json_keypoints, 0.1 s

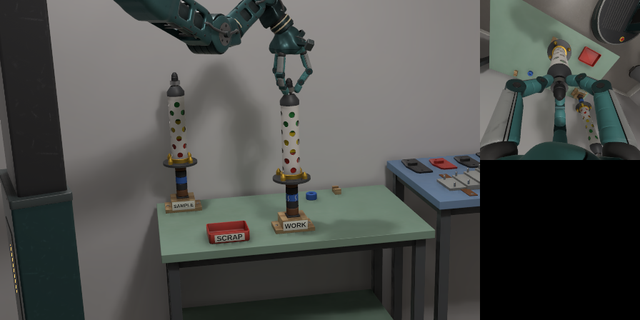R 589 327 394, -1 0 -100, -94 33 1, 23, tips 0 -21 152, 17 10 151, -17 10 151. Base. Camera -251 -1392 721, 36 90 -26, 92 -38 -4
{"arm": {"points": [589.7, 326.9, 513.9, 609.3, 319.7, 393.8, 568.4, 334.1, 394.1], "thumb": [0.0, -20.8, 151.7], "index": [17.2, 9.9, 151.5], "middle": [-16.6, 9.6, 151.4]}, "base": [0.0, 0.0, 0.000]}

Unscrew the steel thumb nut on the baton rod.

{"arm": {"points": [589.5, 326.4, 513.8, 602.7, 327.7, 393.7, 575.0, 324.5, 393.9], "thumb": [0.0, -10.2, 147.1], "index": [4.6, 2.9, 144.9], "middle": [-4.5, 2.5, 145.3]}}
